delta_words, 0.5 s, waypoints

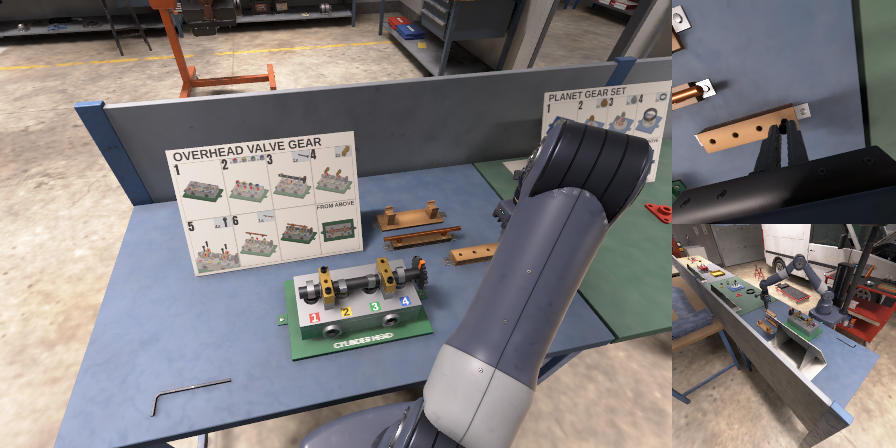R 424 612 539, -1 100 1, 98 1 19, 11. Base. Head -11 46. Camera 666, 0 72 70, 100 0 0

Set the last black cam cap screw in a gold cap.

R left 6 up 51 near 3 ccw 3 close 11 B500500500
